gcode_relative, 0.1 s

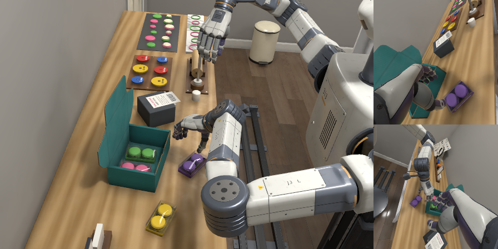R 402 -301 345, 0 0 -100, 43 91 0, 40, tips 15 19 124, 21 75 126, 4 74 125, -13 75 122, -27 77 110. L 461 -141 113, 15 -2 -99, -68 73 -12, 61, tips 15 -9 125, 21 -85 126, 4 -85 125, -13 -85 122, -27 -87 110. Camera 510 754 893, -3 -78 -62, -100 -2 7

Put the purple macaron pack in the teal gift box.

T1 G91 G1 X0.0 Y0.0 Z0.0 A0.0 B0.0 C0.0 S40.3
T2 G91 G1 X-3.4 Y0.2 Z-7.1 A-0.4 B0.6 C2.9 S61.1
